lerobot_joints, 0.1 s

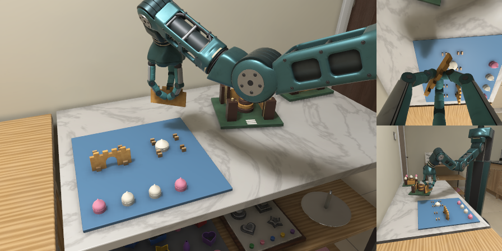R joints 9 58 60 -37 -99 -123, 643 -156 145, 1 1 -100, -19 98 1, 4, tips 0 -15 152, 7 4 151, -7 4 151. Torso joints 550. Base. Camera 283 528 514, 34 -78 -52, -92 -40 0
{"j1.pos": 9.2, "j2.pos": 57.9, "j3.pos": 60.5, "j4.pos": -37.2, "j5.pos": -99.5, "j6.pos": -122.8, "grip.pos": 3, "thumb_x.pos": 0.0, "thumb_y.pos": -14.7, "thumb_z.pos": 152.4, "index_x.pos": 7.4, "index_y.pos": 4.3, "index_z.pos": 150.5, "middle_x.pos": -7.1, "middle_y.pos": 4.1, "middle_z.pos": 150.8, "t1.pos": 549.5, "forward.pos": 0.0, "left.pos": 0.0, "turn_left.pos": 0.0}

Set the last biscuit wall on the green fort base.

{"j1.pos": 10.7, "j2.pos": 64.7, "j3.pos": 45.2, "j4.pos": -42.2, "j5.pos": -106.1, "j6.pos": -102.0, "grip.pos": 0, "thumb_x.pos": 0.0, "thumb_y.pos": -4.9, "thumb_z.pos": 148.0, "index_x.pos": 0.6, "index_y.pos": 0.4, "index_z.pos": 146.6, "middle_x.pos": 0.7, "middle_y.pos": -0.8, "middle_z.pos": 145.9, "t1.pos": 549.5, "forward.pos": 0.0, "left.pos": 0.0, "turn_left.pos": 0.0}
